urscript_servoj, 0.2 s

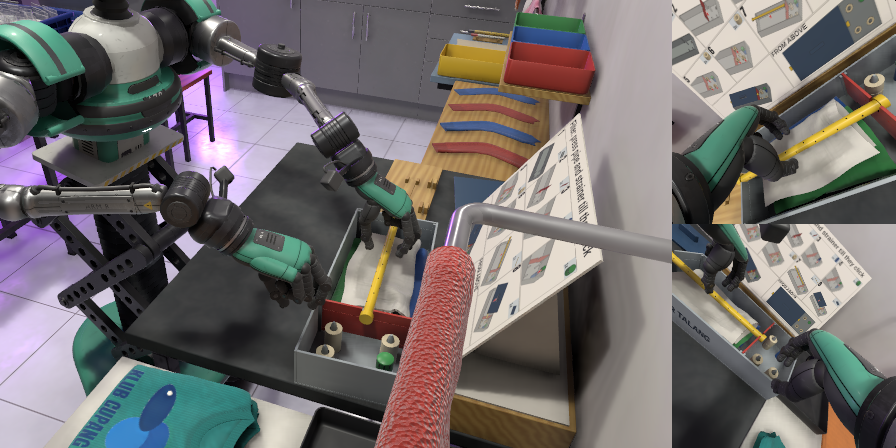R joints 80 65 -70 92 79 -45 4, 631 -290 132, 18 8 -98, 91 37 20, 28, tips 15 25 125, 23 68 125, 6 68 125, -10 40 66, -21 39 60. L joints 92 -8 -81 40 45 -74 65, 684 -62 97, 0 1 -100, -98 -22 0, 40, tips 15 -19 125, 23 -74 125, 6 -74 125, -10 -40 66, -21 -39 59. Torso joints 225. Base. Camera 909 -796 664, -33 75 -57, 90 43 4
servoj([1.4045, 1.1276, -1.2233, 1.6023, 1.3850, -0.7934, 0.0770]) # right
rq_move(181) # right
set_thumb([0.015, 0.025, 0.125]) # right
set_index([0.023, 0.068, 0.125]) # right
set_middle([0.006, 0.068, 0.125]) # right
set_ring([-0.010, 0.040, 0.066]) # right
set_little([-0.021, 0.039, 0.060]) # right
servoj([1.6007, -0.1415, -1.4205, 0.6979, 0.7898, -1.2875, 1.1260]) # left
rq_move(148) # left
set_thumb([0.015, -0.019, 0.125]) # left
set_index([0.023, -0.074, 0.125]) # left
set_middle([0.006, -0.074, 0.125]) # left
set_ring([-0.010, -0.040, 0.066]) # left
set_little([-0.021, -0.039, 0.059]) # left
set_torso([0.225])
set_base([0.000, 0.000, 0.0000])

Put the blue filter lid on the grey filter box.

servoj([1.4034, 1.1266, -1.2244, 1.6022, 1.3829, -0.7925, 0.0784]) # right
set_thumb([0.014, 0.025, 0.124]) # right
set_middle([0.006, 0.069, 0.126]) # right
set_ring([-0.010, 0.040, 0.065]) # right
servoj([1.6354, -0.0357, -1.4438, 0.8371, 0.8381, -1.3298, 1.1471]) # left
rq_move(149) # left
set_thumb([0.015, -0.019, 0.124]) # left
set_index([0.023, -0.075, 0.125]) # left
set_base([0.000, 0.000, 0.0002])
